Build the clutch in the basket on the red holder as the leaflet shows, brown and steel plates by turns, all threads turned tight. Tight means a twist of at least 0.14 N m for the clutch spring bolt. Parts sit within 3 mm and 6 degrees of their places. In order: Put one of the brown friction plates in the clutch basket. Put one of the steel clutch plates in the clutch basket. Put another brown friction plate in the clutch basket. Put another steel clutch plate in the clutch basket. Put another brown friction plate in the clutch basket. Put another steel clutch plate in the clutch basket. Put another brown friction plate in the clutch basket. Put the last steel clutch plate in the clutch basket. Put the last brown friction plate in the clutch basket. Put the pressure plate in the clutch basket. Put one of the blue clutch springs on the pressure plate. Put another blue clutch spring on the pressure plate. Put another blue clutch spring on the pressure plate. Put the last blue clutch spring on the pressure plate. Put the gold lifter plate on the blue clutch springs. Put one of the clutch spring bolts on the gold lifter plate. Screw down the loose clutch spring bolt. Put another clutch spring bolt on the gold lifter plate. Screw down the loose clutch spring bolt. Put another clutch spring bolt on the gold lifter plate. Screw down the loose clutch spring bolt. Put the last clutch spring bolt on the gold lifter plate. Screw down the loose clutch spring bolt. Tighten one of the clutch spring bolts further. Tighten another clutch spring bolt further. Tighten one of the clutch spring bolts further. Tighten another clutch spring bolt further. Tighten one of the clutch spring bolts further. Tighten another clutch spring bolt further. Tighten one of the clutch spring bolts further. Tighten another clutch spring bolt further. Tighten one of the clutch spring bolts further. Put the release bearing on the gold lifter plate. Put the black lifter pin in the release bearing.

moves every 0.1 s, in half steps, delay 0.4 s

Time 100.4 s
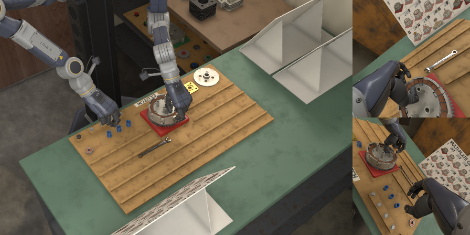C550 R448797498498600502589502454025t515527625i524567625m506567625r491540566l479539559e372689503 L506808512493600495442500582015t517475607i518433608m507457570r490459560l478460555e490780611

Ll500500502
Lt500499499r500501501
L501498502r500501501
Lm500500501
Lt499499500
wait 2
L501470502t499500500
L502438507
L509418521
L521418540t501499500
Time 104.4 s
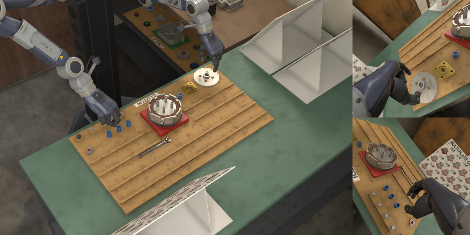C550 R448797498498600502589502454025t515527625i524567625m506567625r491540566l479539559e372689503 L541805579499600500440500580045t518493624i514409625m507457575r490460566l478461560e479777657

Lt500489501i500506500
L498500501t500484501i500511500
Lt500486501i500511500
Lt500488500i500511500
Lt500487500i500512500
Lt500488500i500512500
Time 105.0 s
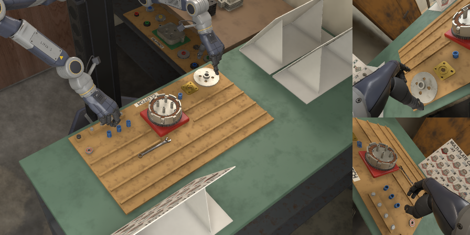C550 R448797498498600502589502454025t515527625i524567625m506567625r491540566l479539559e372689503 L541805579499600500440500580066t515509624i515400625m507457575r490460566l478461560e479777657

Lt500498500i500502500
Lt500486498i501513498m500500498r500500498l500500499
Lt500498500i500504500m499500500r499500500l500501500
Lt500498500r500500501
Lm500500501r500500501
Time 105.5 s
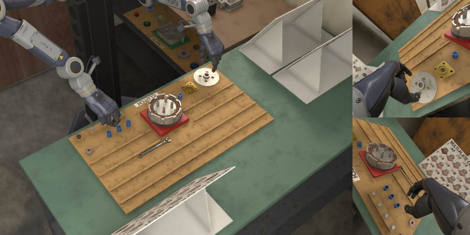C550 R448797498498600502589502454025t515527625i524567625m506567625r491540566l479539559e372689503 L541805579499600500440500580035t515488625i515419626m507457575r490460566l478461560e479777658

Ll501500500
hold
hold
L500518500
L500538498
L499544498
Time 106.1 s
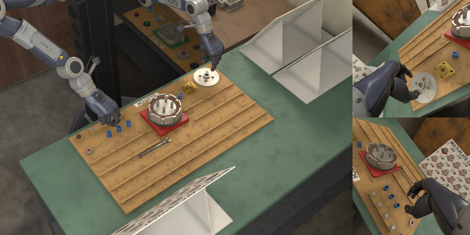C550 R448797498498600502589502454025t515527625i524567625m506567625r491540566l479539559e372689503 L541805579499600500440500580025t515481624i515426626m506457574r490460566l478461560e479777657

L498544500
L500536500
L500526502
L500514502
hold
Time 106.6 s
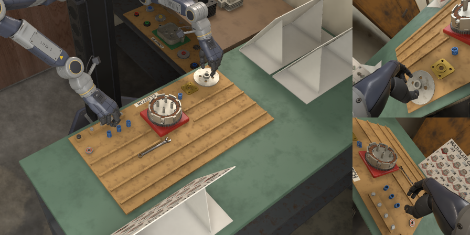C550 R448797498498600502589502454025t515527625i524567625m506567625r491540566l479539559e372689503 L541813578499600500440499580025t515481624i515426626m506457574r490460566l479461560e479776659

L500502502
hold
Lt500496500i500504500
Lt500495500i500505500
Lt500495500i500505500
Lt500496500i500506500
Lt500496500i500506500
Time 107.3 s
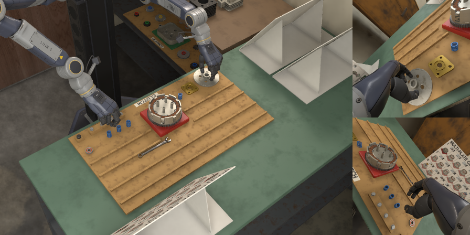C550 R448797498498600502589502454025t515527625i524567625m506567625r491540566l479539559e372689503 L541818578500600500440500580025t515481624i515426625m506457574r490460566l479461560e479775660

Lt500501500i500506500
L499502504i500507500
Li501507500
Li501508500
Lt500496499i501507498
